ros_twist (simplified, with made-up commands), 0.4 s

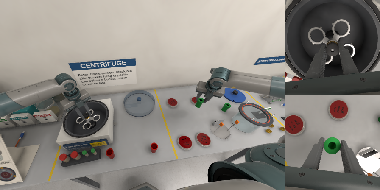R 490 -547 184, 27 -23 -94, -65 -76 0, 41. L 625 179 147, 0 0 -100, 46 -89 0, 31. Base. Head -18 46. Camera 132 -27 747, 66 -21 -72, -31 -95 0

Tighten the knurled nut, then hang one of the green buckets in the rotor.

right_twist: {linear: {x: 0.000, y: 0.000, z: 0.000}, angular: {x: 0.00, y: 0.00, z: 0.00}}
right_gripper: {position: 0.031}
left_twist: {linear: {x: 0.000, y: 0.000, z: 0.000}, angular: {x: 0.00, y: 0.00, z: -2.09}}
left_gripper: {position: 0.001}
cmd_vel: {linear: {x: 0.000, y: 0.000}, angular: {z: 0.000}}
head: {pan: 0.00, tilt: 0.00}
